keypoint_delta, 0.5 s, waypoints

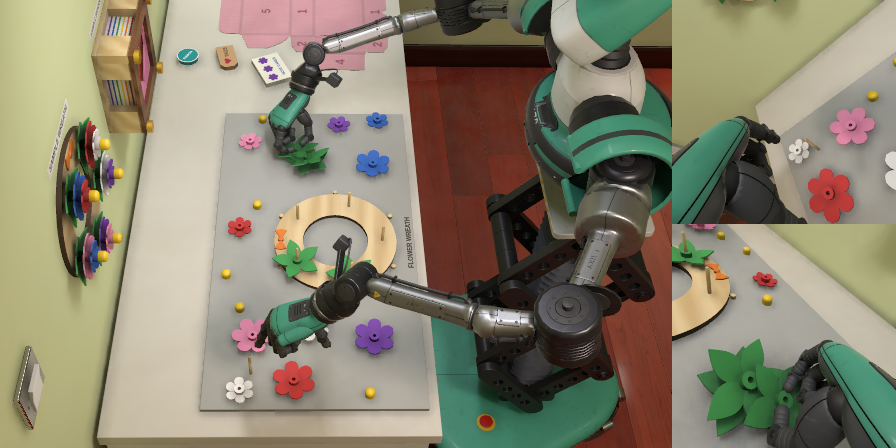R -53 1474 1439, 21 94 -25, -81 2 -59, 6, tips 17 31 106, 18 60 108, 6 43 71, -10 40 63, -21 40 57. L -44 1346 846, 0 100 -1, 100 0 2, 72, tips 15 12 123, 15 -105 124, 6 -44 75, -10 -40 66, -21 -39 60. Base. Camera 1491, 2 77 64, 100 -2 0

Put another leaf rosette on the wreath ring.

R512466488473509521480508527t500501500i500498499m500500500r500500500l500500501 L500500500495500500504500500t500500500i500500500m500500500r500500500l500500501 B500500500
